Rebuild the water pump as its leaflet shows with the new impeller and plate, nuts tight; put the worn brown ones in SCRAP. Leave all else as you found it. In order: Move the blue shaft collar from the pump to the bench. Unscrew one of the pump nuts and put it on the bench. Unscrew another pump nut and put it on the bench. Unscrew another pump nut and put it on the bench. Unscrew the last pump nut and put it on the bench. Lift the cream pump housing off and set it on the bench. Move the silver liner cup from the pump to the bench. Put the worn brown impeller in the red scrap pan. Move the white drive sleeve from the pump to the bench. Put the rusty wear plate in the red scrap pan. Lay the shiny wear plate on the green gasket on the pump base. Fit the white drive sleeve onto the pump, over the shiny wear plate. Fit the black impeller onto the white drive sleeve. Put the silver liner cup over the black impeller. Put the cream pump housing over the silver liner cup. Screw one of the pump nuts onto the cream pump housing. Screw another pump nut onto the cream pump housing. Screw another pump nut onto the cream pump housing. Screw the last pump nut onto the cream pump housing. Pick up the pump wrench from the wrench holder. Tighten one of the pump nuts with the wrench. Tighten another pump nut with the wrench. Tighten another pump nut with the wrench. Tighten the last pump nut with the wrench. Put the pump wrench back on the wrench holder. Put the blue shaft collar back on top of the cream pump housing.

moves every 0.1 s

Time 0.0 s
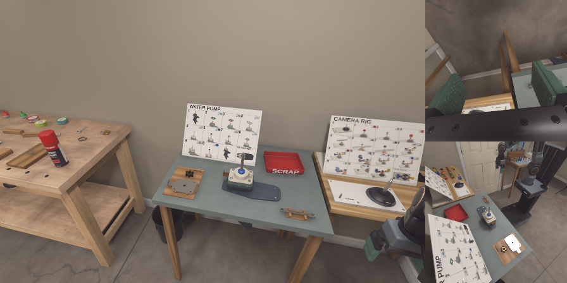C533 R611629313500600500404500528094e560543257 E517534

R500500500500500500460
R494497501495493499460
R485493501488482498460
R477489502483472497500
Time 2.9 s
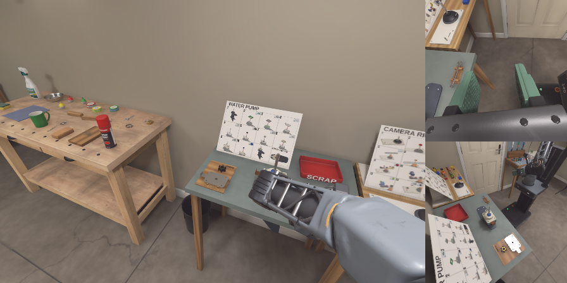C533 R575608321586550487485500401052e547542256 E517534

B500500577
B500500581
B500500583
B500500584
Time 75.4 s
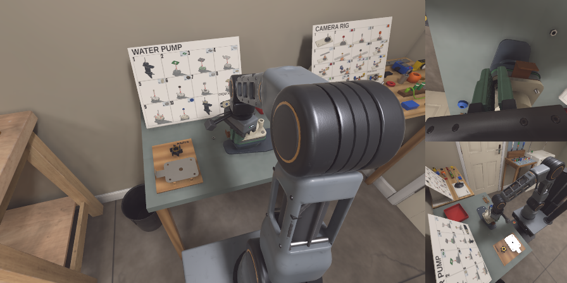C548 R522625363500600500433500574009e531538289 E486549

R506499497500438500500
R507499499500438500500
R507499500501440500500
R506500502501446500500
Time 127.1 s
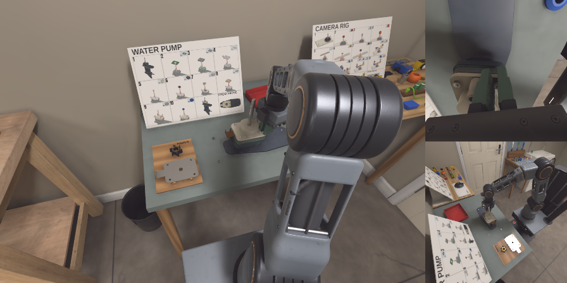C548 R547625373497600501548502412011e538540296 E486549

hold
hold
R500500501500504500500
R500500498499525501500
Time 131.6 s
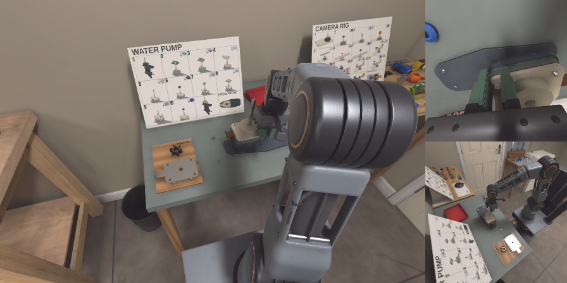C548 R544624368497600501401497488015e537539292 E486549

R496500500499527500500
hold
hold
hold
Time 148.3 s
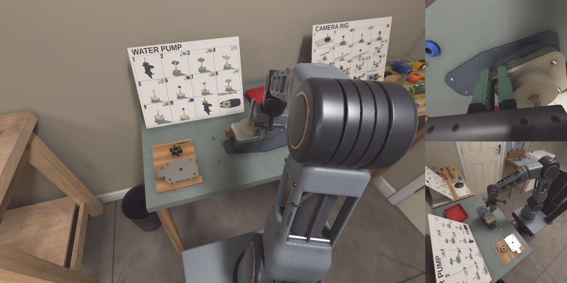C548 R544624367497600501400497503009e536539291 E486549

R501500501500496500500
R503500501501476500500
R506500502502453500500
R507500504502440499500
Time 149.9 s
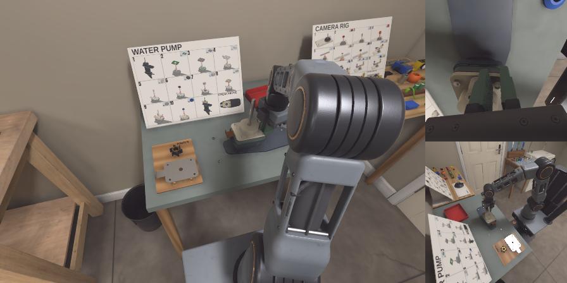C548 R547624372497600501542502409014e538540296 E486549

R501500495499548501500
R501500494498559501500
R500500493498562501500
R498500494498562501500
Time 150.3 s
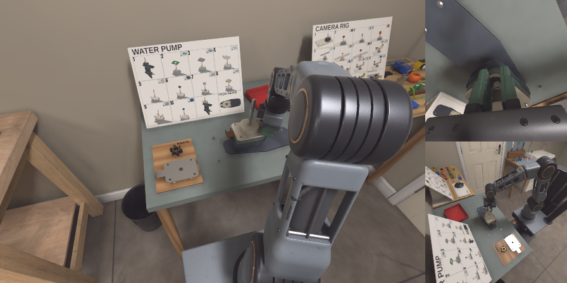C548 R547624370497600502460500408015e537539294 E486549

R497500494498562501500
R495500494498561501500
R494500496498560501500
R494500498498554501500
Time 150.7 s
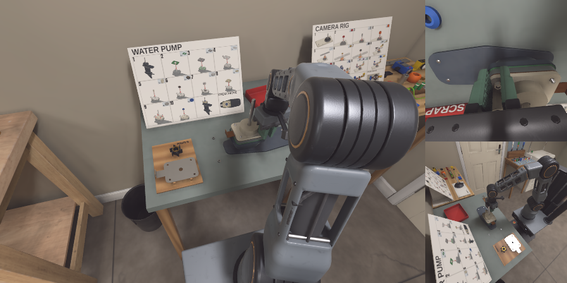C548 R545624368497600502404498471015e537539291 E486549

R494500499498545501485
R496500499499527501500
hold
hold
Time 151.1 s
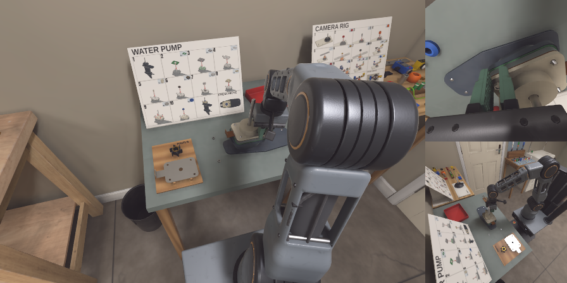C548 R544624367497600502400497503010e536538291 E486549

hold
hold
R501500501500496500500
R503500501500476500500
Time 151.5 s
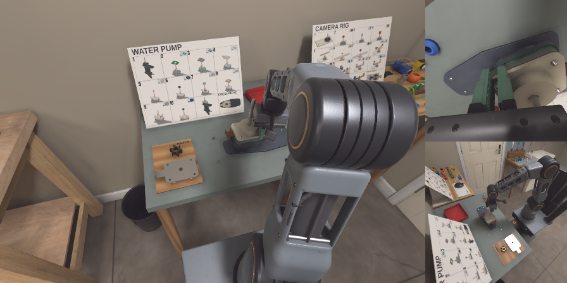C548 R544624367497600501400497498009e536539291 E486549

R506500502501453499500
R507500504503441499500
R506500505503438499500
R505500506503438499500
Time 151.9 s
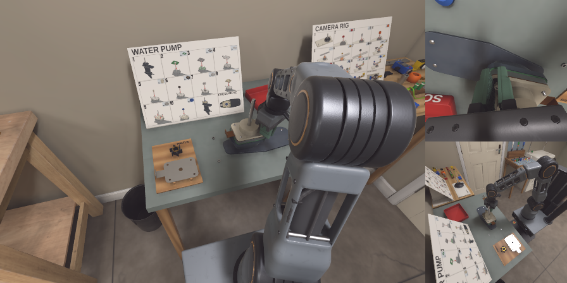C548 R547624369497600501435498424009e537539292 E486549

R504500507502438499500
R502500508503439499500
R501500508503440499500
R499500507503446499500
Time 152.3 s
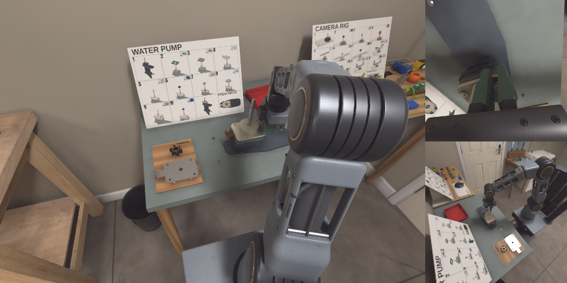C548 R548624372497600501517501401009e538540295 E486549

R498500506502455499500
R499500503501473500500
hold
R500500500501499500500
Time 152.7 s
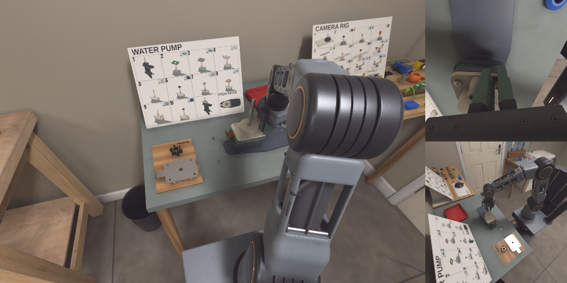C548 R547624373497600501547502412009e538540296 E486549

hold
hold
R500500500500500500510
R500500500500500500506
hold
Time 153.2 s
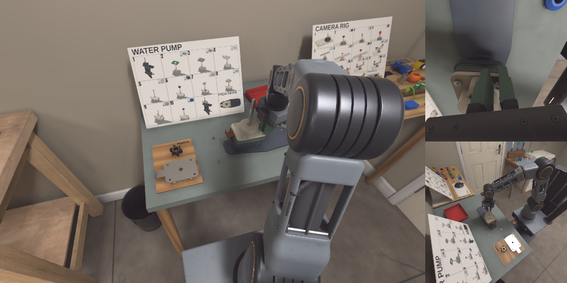C548 R547624373497600501547502412015e538540296 E486549

hold
R499500502500504500500
R500500498499525501500
R501500495499548501500
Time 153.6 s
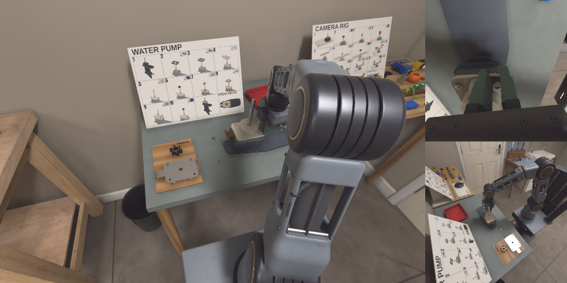C548 R547624372496600501526502403015e538540296 E486549

R501500494498560501500
R500500493498561501500
R498500494498561501500
R496500494497562501500
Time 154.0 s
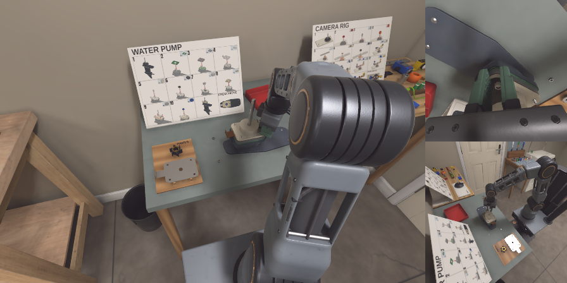C548 R547624369497600502441499419015e537539293 E486549

R494499495497562501500
R494500496498560501500
R494500497498554501500
R495500499498545500485
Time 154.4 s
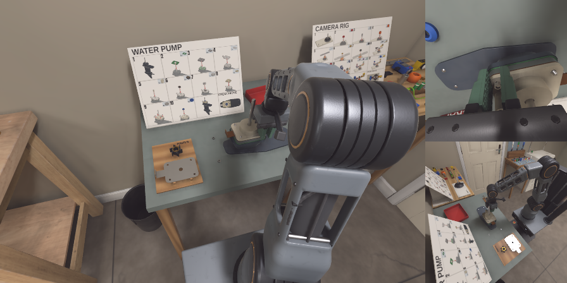C548 R544624368497600501401497488015e537539291 E486549

R497500500499527500500
hold
hold
hold
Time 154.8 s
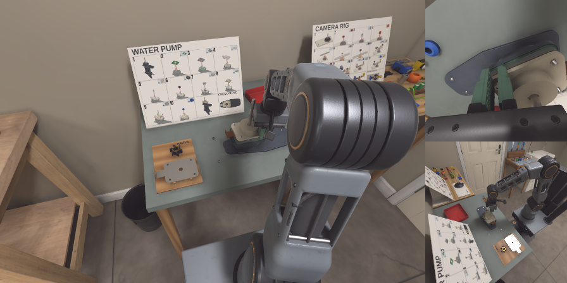C548 R544624367497600502400497503009e536539291 E486549

hold
R501500501500496500500
R503500501501476500500
R506500502501453500500
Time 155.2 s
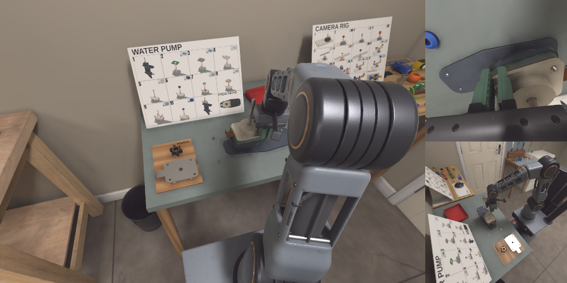C548 R545624367497600501402497481009e536539291 E486549

R507500504502440499500
R506500505503438499500
R505500506503438499500
R504500507502438499500
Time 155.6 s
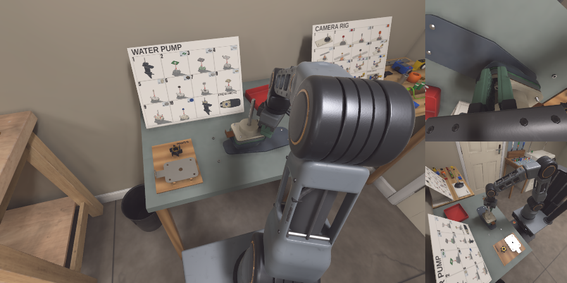C548 R547624369496600501453499412009e537539293 E486549

R502500508502439499500
R501500508503440499500
R499500507503446499500
R498500506503455499510
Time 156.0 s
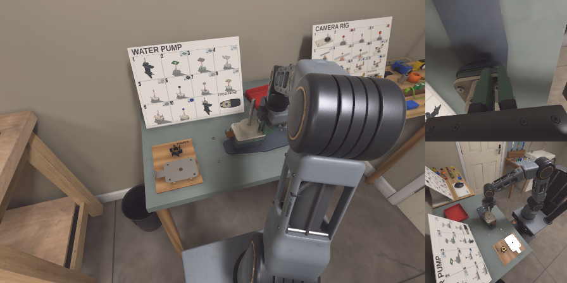C548 R547624372497600501533502406009e538540296 E486549

R499500503502474500506
R499500501501490500500
hold
hold
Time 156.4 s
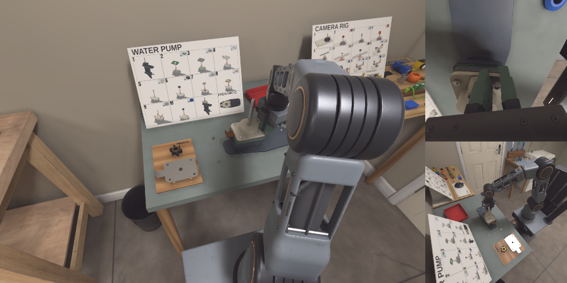C548 R547624373497600501548503412014e538540296 E486549

hold
R500500500500505500500
R500500498499525501500
R501500495498548501500
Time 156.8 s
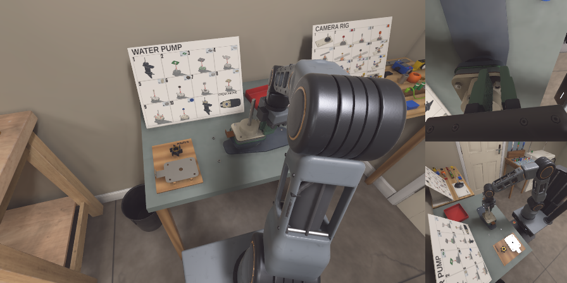C548 R547624372496600501526502404015e538540296 E486549

R501500494498560501500
R500500493498562500500
R498500494498562501500
R497500494498562501500
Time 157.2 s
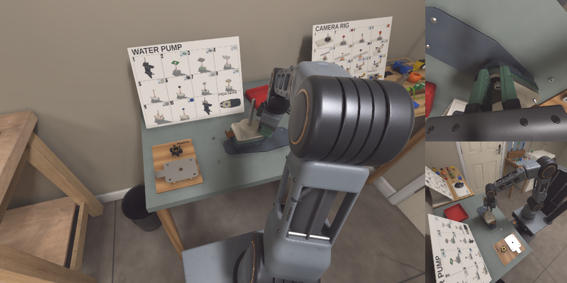C548 R547624369497600502441499419015e537539293 E486549

R495500495498562501500
R494499496498560501500
R494500498498554501500
R494500498498545501485
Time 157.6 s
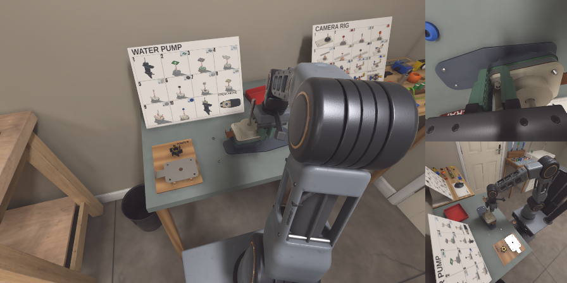C548 R545624368497600502401497488015e537539291 E486549

R496500499499527501500
hold
R500500501500501500500
hold
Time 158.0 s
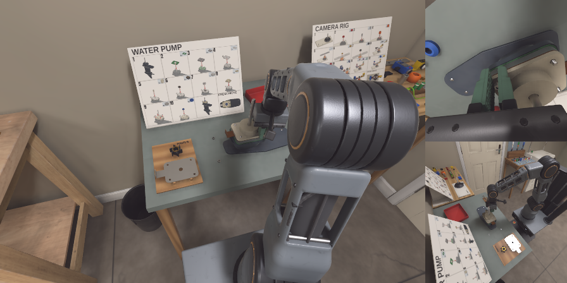C548 R544624367497600502400497503009e536538291 E486549

hold
R501500501500497500500
R503499501501479499500
R505499502501461499500
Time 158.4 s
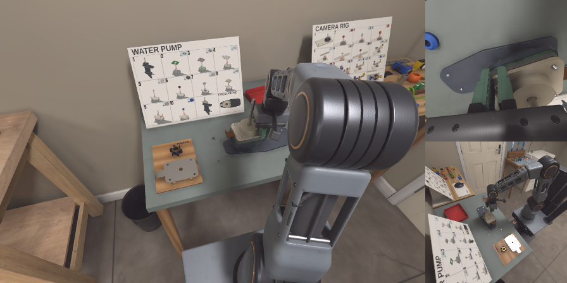C548 R545624367497600501401497484009e536539291 E486549

R505498502501460499500
R504498502501470500500
R502498502501484500500
R501500501501494500500
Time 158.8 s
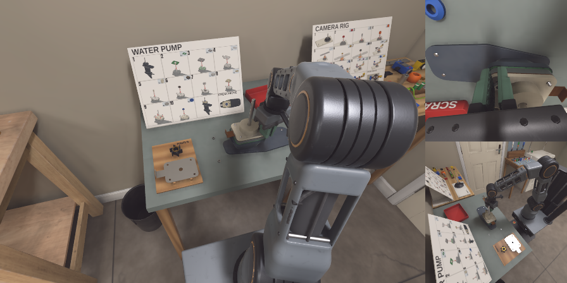C548 R546623368497600501414498450009e537539292 E486549

hold
hold
R500497500
R501493500
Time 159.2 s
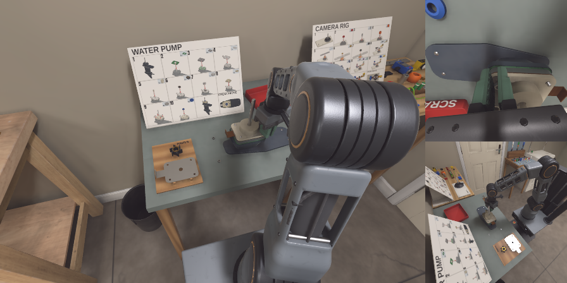C548 R546623368497600502414498449009e537539291 E486549

R505487498
R509484497
R512490499500496499500
R514501503500492498500
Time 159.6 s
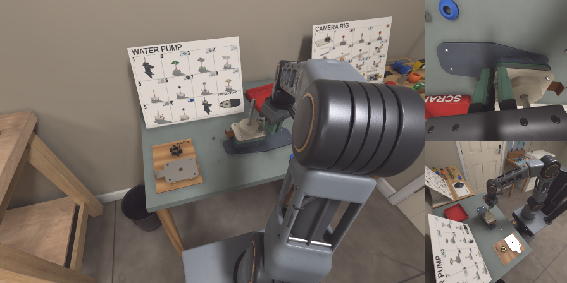C548 R550618368497600502416499446009e537538289 E486549

R520516508500484498500
R525527511500477498500
R528536513499474498500
R526540512499475498500
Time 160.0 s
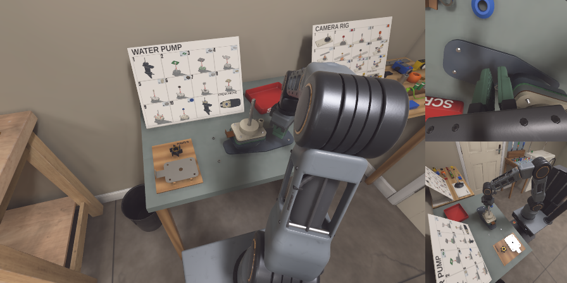C548 R560630372499600500437500422009e541541298 E486549

R519538508500482499500
R510533504501491500500
R503525501501497500500
R500518500
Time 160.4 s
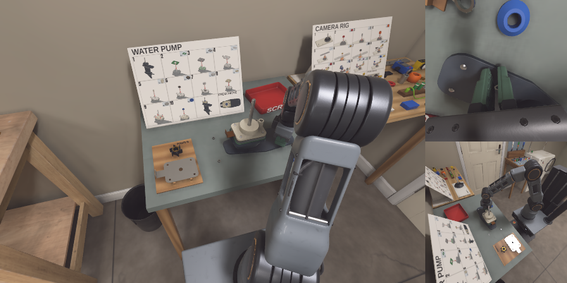C548 R564643374500600500448500415009e545545306 E486549

R500509500
hold
R500502500
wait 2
R500501500
R500500500499500499511
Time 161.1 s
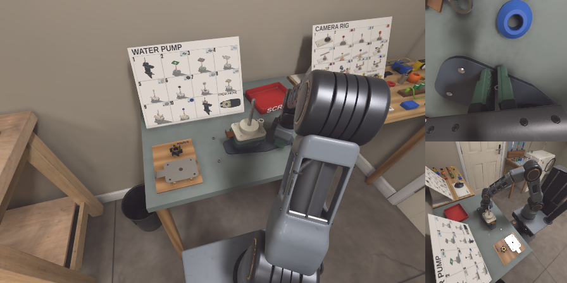C548 R564644374499600501448500415009e545546307 E486549

hold
hold
hold
hold
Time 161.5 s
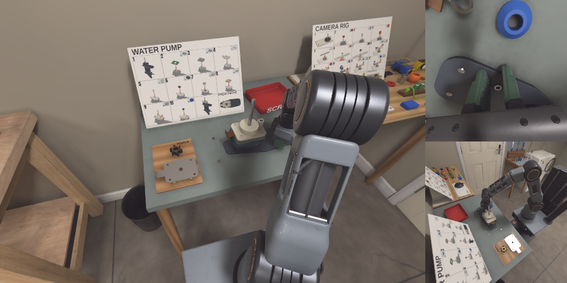C548 R564644374500600500448500415020e545546307 E486549

hold
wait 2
R500494500
R500487501500499500500
R499478504500495500500
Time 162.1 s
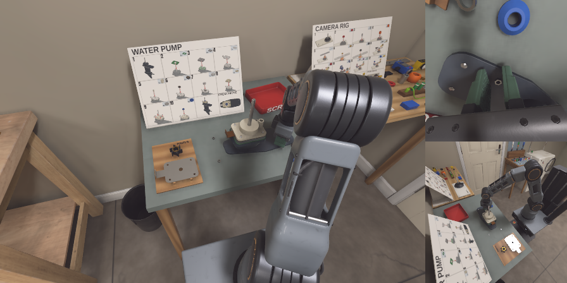C548 R564640374500600500449500414020e544545306 E486549

R498473509500489501500
R497473516500479501500
R496476522500470501500
R492480524500465501500
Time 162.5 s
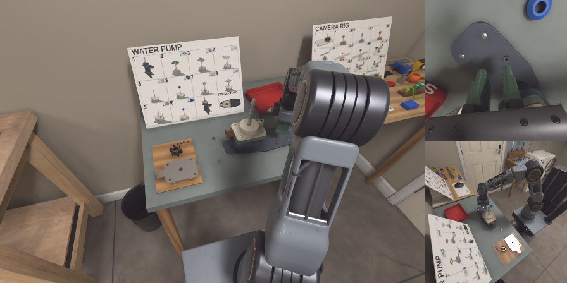C548 R563629381499600500480500402020e544545306 E486549

R488481522500463501500
R483482517500462501500
R478483513500462501500
R473484509500463501500
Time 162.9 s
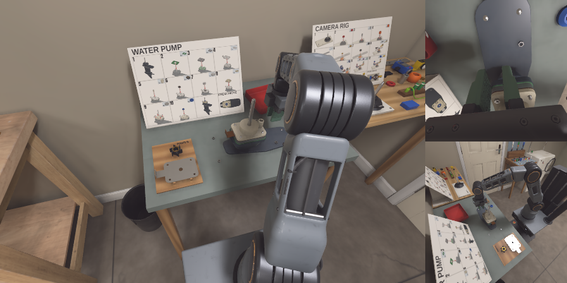C548 R555622388498600499534499406020e542547309 E486549

R470485506500464501500
R473487504500468501500
R478490504500474501500
R488495502499485500500
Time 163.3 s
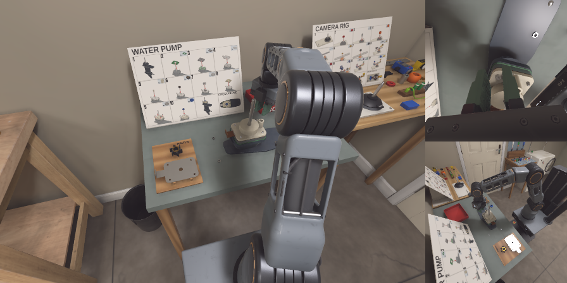C548 R544617390498600498570500429020e538547310 E486549

R496499501
R500500500500500500500
hold
R500501499
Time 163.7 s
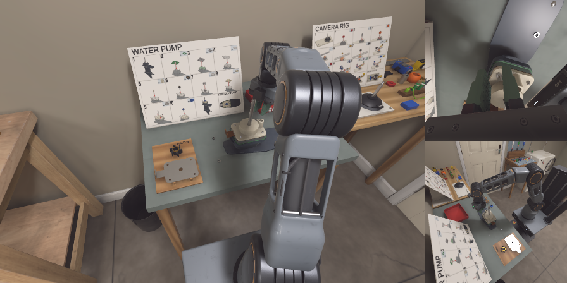C548 R544617390498600497571499430020e538547310 E486549

R498510497
R497520495
R497521496
R499516499
